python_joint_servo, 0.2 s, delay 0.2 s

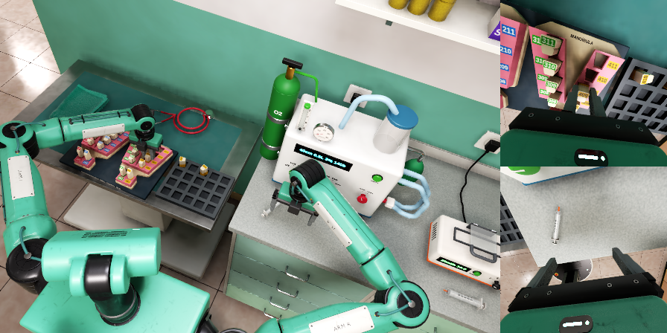R joints 105 55 -88 113 -77 99 -121, 512 -264 257, 0 0 -100, 0 -100 0, 110. L joints 92 50 -101 91 91 -81 47, 633 316 72, -1 0 -100, 10 -100 0, 22. Torso joints 530. Camera -79 -243 1248, 57 13 -81, 36 -93 11
right.servo_j([1.825, 0.965, -1.535, 1.980, -1.340, 1.736, -2.105])
right.gripper.move(0.110)
left.servo_j([1.598, 0.865, -1.757, 1.589, 1.591, -1.414, 0.818])
left.gripper.move(0.022)
torso.move(0.530)

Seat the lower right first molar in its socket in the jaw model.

right.servo_j([1.825, 0.963, -1.536, 1.977, -1.340, 1.736, -2.107])
left.servo_j([1.584, 0.862, -1.764, 1.582, 1.585, -1.394, 0.816])
left.gripper.move(0.017)
